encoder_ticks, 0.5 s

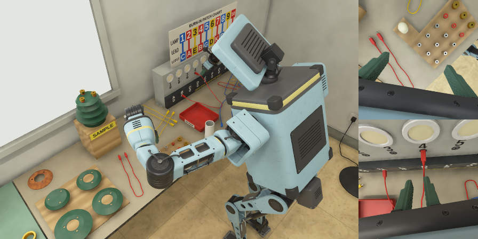R joints 90 32 -54 86 51 -83 30, 670 -208 182, 49 10 -86, 20 -98 0, 22. L joints 134 83 -106 108 101 -81 -33, 440 434 207, 12 -21 -97, -85 -53 1, 110. Torso joints 426. Base. Camera -359 894 1163, 56 -48 -68, -67 -74 -3
3069,2413,1435,3023,2626,1102,2387,22,3572,2996,842,3282,3198,1124,1671,110,426,0,0,2048

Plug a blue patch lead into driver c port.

3008,2493,1433,3175,2789,1156,2132,22,3572,2995,842,3282,3198,1123,1671,110,426,0,0,2048
